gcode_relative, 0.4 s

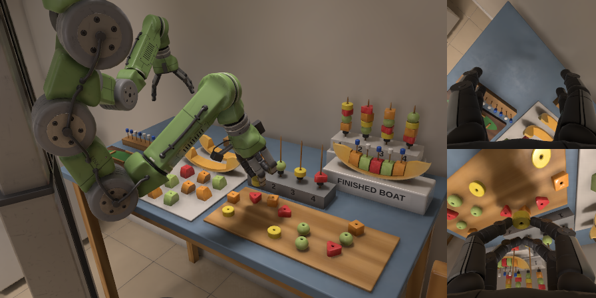R 407 -171 117, 39 2 -92, -7 100 0, 25, tips 18 -20 146, 18 21 146, -18 7 142, -18 -7 142. L 362 478 175, 15 14 -98, 94 -31 10, 126, tips 18 74 147, 18 -74 147, -18 -74 147, -18 74 147. Base. Camera 37 -910 583, 31 85 -43, 92 -38 -8

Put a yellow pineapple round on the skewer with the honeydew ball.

T1 G91 G1 X55.0 Y46.1 Z56.1 A0.0 B0.0 C14.6 S10.1
T2 G91 G1 X0.5 Y0.0 Z-0.2
